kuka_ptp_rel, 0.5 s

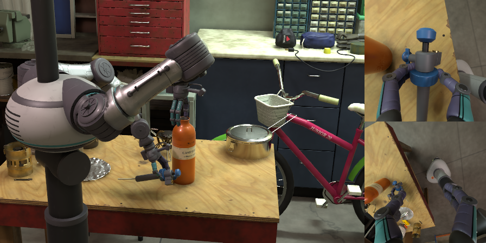R joints 135 33 56 112 -57 -72 -147, 300 -115 368, 0 0 -100, -87 -50 0, 58, tips 0 -35 96, 8 34 97, -8 34 97. L joints 86 18 33 74 -52 -7 59, 399 102 81, 27 -37 -89, -85 -52 -4, 31, tips 0 22 96, 8 -18 96, -8 -24 97. Torso joints 451. Camera -551 -1204 892, 58 73 -36, 79 -61 1

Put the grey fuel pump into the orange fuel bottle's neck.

R: PTP_REL {A1 0.15, A2 -0.04, A3 0.10, A4 -0.16, A5 0.21, A6 -0.22, A7 -0.10}
R: GRIP(58.1)
L: PTP_REL {A1 10.56, A2 -0.66, A3 -11.35, A4 20.39, A5 13.35, A6 32.93, A7 -3.00}
L: GRIP(15.9)
L: SET_thumb({thumb_x 0.0, thumb_y -6.1, thumb_z -5.0})
L: SET_index({index_x 0.0, index_y 4.1, index_z -2.0})
L: SET_middle({middle_x 0.0, middle_y 5.0, middle_z -3.0})
SET_torso({t1 -1.4})
